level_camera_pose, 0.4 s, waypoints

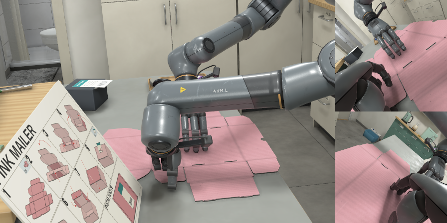R 41 527 1204, -1 100 -5, 6 -5 -100, 96, tips 16 -17 118, 29 106 123, 6 108 124, -18 107 121. L -29 534 1009, 0 99 15, 6 15 -99, 25, tips 17 -18 107, 27 -75 109, 6 -44 75, -13 -40 66. Base. Camera 1321, -2 35 94, 100 7 0
R510632551499600495506495400096t500500500i500500500m500500500r500500500 L493634502500599515506515401025t500500500i500500500m500500500r500500500 B500500500

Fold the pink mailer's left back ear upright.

R510635552500600499506499400093t499501500m500491503 L492637502500599514506514401025m500501500
